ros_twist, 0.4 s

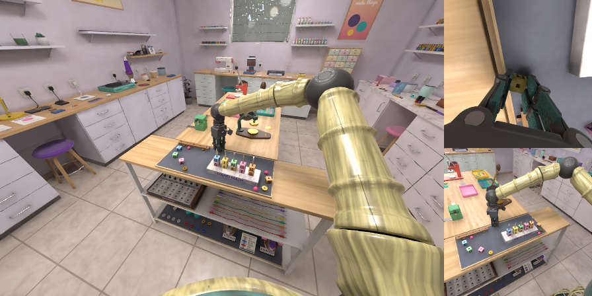R 870 -157 44, -1 0 -100, -56 83 0, 27. Base. Head -12 36. Camera 136 -19 579, 79 -17 -59, -21 -98 0

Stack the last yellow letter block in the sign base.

twist: {linear: {x: -0.019, y: 0.008, z: 0.069}, angular: {x: 0.00, y: 0.00, z: 0.07}}
gripper: {position: 0.000}
cmd_vel: {linear: {x: 0.000, y: 0.000}, angular: {z: 0.000}}
head: {pan: 0.00, tilt: 0.00}
